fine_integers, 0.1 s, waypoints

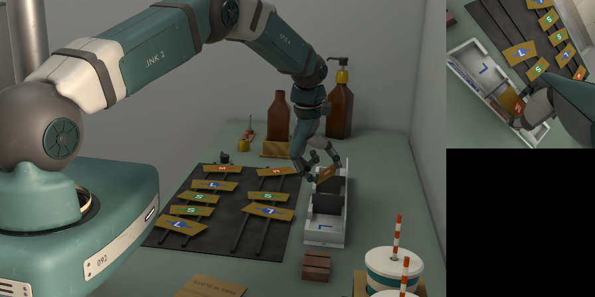R 342 627 80, 63 21 -75, -75 -8 -65, 28, tips 15 17 124, 15 76 125, 6 43 69. Base. Camera 457 -524 526, -28 90 -33, 96 29 0
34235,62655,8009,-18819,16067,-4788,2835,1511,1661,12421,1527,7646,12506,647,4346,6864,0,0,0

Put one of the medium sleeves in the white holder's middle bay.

34203,62589,4585,-18787,16109,-4750,1401,1598,2057,12342,1556,7268,12464,623,4346,6916,0,0,0
